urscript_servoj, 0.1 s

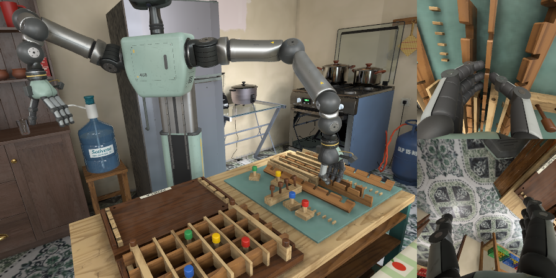R joints 133 45 -128 114 -74 24 63, 484 -268 349, 0 0 -100, 0 100 0, 126, tips 0 -75 145, 23 74 147, 0 74 147, -23 74 147. L joints 70 92 -111 74 -54 4 -149, 248 736 51, -10 10 -99, 70 -70 -14, 7, tips 0 14 145, 23 -12 146, 0 -11 146, -23 -11 146. Torso joints 833. Base. Camera 1210 512 542, -92 -24 -32, -23 97 -6
servoj([2.3232, 0.7907, -2.2323, 1.9935, -1.2850, 0.4235, 1.0920]) # right
rq_move(0) # right
set_thumb([0.000, -0.075, 0.145]) # right
set_index([0.023, 0.074, 0.147]) # right
set_middle([0.000, 0.074, 0.147]) # right
set_ring([-0.023, 0.074, 0.147]) # right
servoj([1.2207, 1.5982, -1.9438, 1.2946, -0.9400, 0.0647, -2.6020]) # left
rq_move(241) # left
set_thumb([0.000, 0.014, 0.145]) # left
set_index([0.023, -0.012, 0.146]) # left
set_middle([0.000, -0.011, 0.146]) # left
set_ring([-0.023, -0.011, 0.146]) # left
set_torso([0.833])
set_base([0.000, 0.000, 0.0000])

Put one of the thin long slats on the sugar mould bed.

rq_move(254) # left
set_thumb([0.000, 0.012, 0.145]) # left
set_index([0.023, -0.009, 0.146]) # left
set_middle([0.000, -0.008, 0.146]) # left
set_ring([-0.023, -0.006, 0.147]) # left
